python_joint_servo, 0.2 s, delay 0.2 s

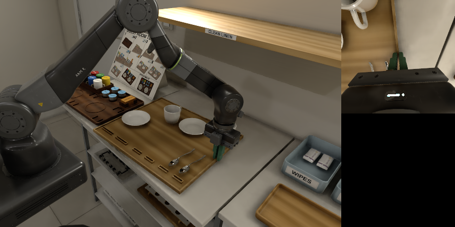R joints 36 58 67 0 54 -35, 510 -410 882, 0 0 -100, -3 -100 0, 6. Torso joints 508. Base. Camera -120 -700 1459, 66 54 -52, 65 -76 4
arm.servo_j([0.632, 1.020, 1.171, -0.001, 0.950, -0.603])
arm.gripper.move(0.006)
torso.move(0.508)
base.move(0.000, 0.000, 0.000)

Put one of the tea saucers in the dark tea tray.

arm.servo_j([0.682, 1.072, 1.055, -0.010, 1.013, -0.627])
arm.gripper.move(0.000)
